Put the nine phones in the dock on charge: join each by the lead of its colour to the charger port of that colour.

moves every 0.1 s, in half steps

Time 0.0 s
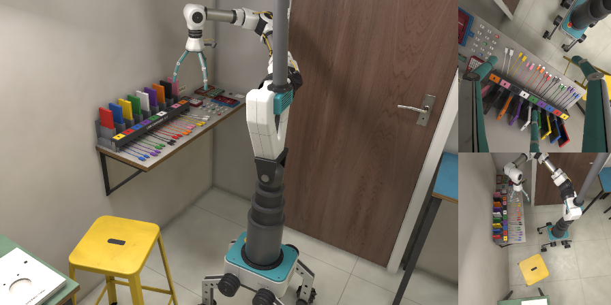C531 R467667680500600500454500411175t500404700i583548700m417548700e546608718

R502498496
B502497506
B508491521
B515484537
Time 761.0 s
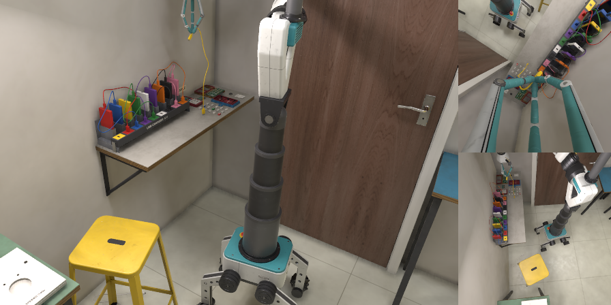C531 R461617709500600500410500543000t500494701i502503701m494503701e548560732

R481514454500496500500
R477516449500494500500e474492493
R477518447500494500500
R477518447500494500500
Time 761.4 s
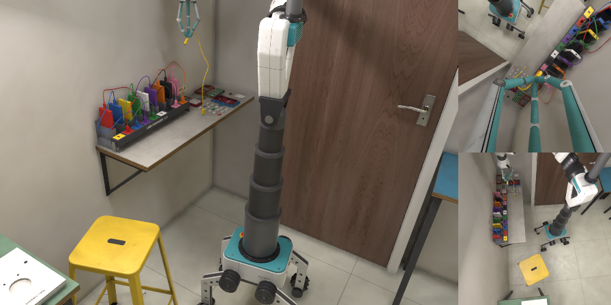C531 R457620701500600500409500540000t500494701i502503701m494503701e543558730

R477522445
R473526443500494500500
R470534435500494500500
R464542425500492502500e448500485
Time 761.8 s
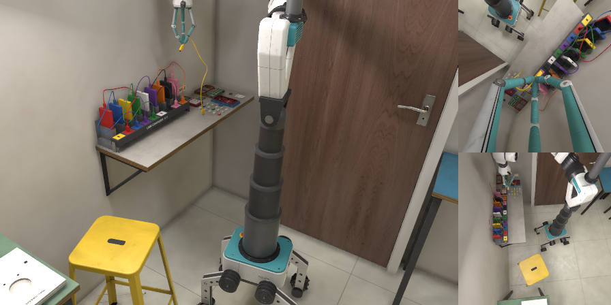C531 R452625693500600500407500538000t500494701i502503701m494503701e536557728

R462546419500492502500e442498481
R460550417500492502500
R460550419500494500500
R460552419498494500500
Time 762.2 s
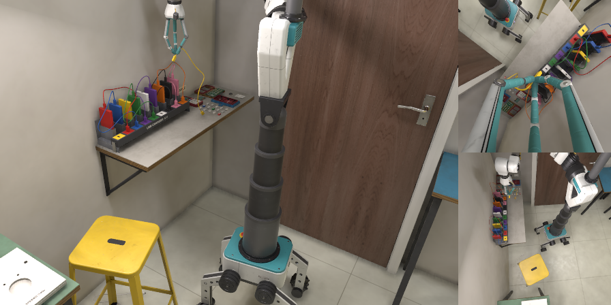C531 R444634678500600500406500533000t500494701i502503701m494503701e525557724

R462554421498494500500
R464558421500492502500
R466560421500492502500e437516469
R466564421500492502500e437520467
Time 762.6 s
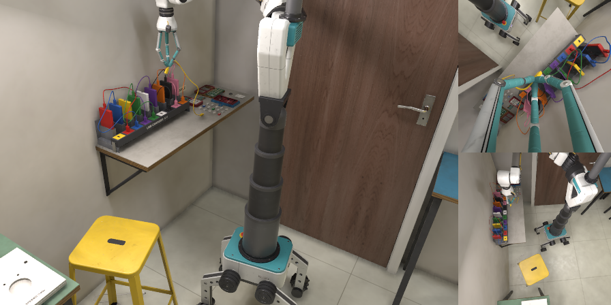C531 R438644665500600500404500529000t500494701i502503701m494503701e513559719

R466566423e435522462
R468570425500494502500
R468574427500494502500
R470576427500494500500
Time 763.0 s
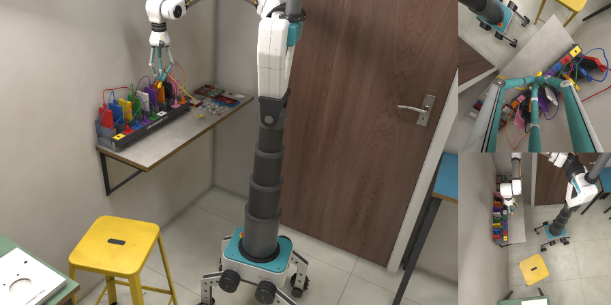C531 R432657653500600500403500526000t500494701i502503701m494503701e501563712

R472576427498494500500
R472578429500494500500
R472578429500494502500e445544453
R474580431500494502500e447540449
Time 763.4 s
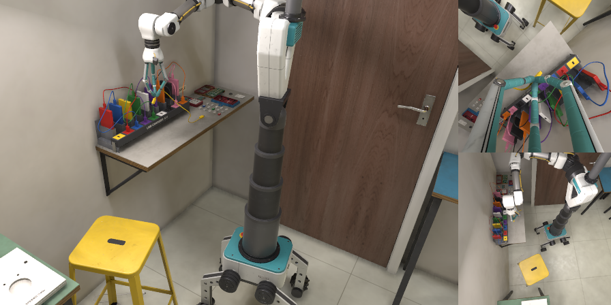C531 R426670642500600500403500523000t500494701i502503701m494503701e490571704

R472578431500494502500e449544447
R474580433500494502500
R476576435
R477574437498496502500
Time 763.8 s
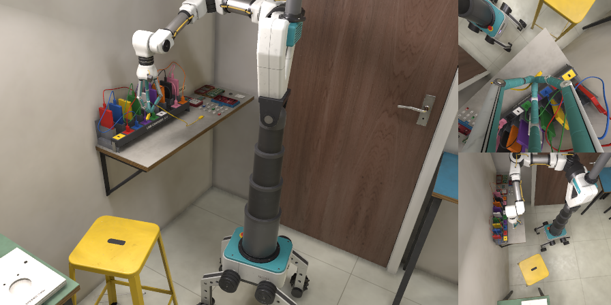C531 R422682632500600500402500520000t500494701i502503701m494503701e482579695

R479570441
R481570444500496500500
R481570446e467548441
R481572446500496502500e471548443
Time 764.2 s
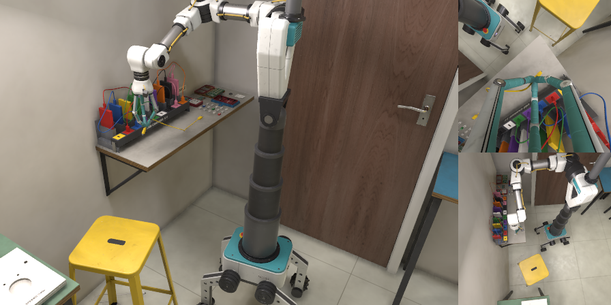C531 R418696622501600500402501518000t500494701i502503701m494503701e476587686

R481570446e473548441
R483572446500498502500
R483570446500498502500
R481568446
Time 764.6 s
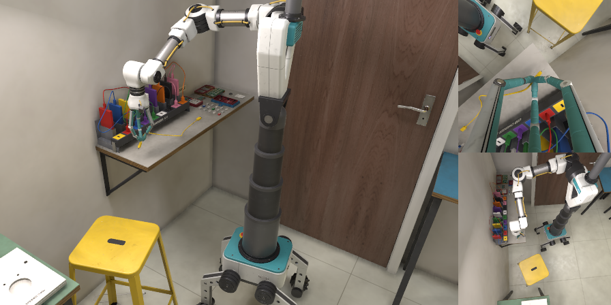C531 R415709613500600500401500516000t500494701i502503701m494503701e472596676

R481560448500498502500
R483548452
R483538454
R483532456
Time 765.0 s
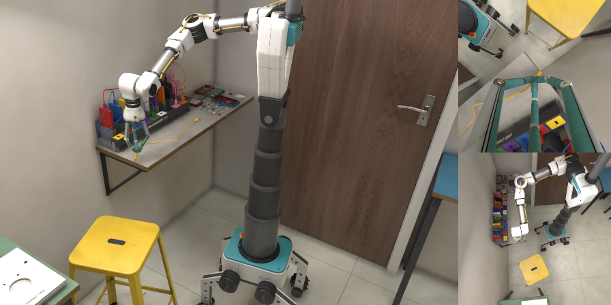C531 R412716606500600500401500516000t500494701i502503701m494503701e469603666

R483530456
R483530460
R487532468e495526452
R491532478
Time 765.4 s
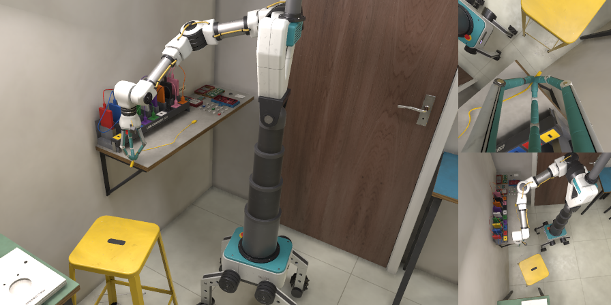C531 R408723599500600500401500516000t500494701i502503701m494503701e469609657

R494534486
R498534490
R498524492
hold
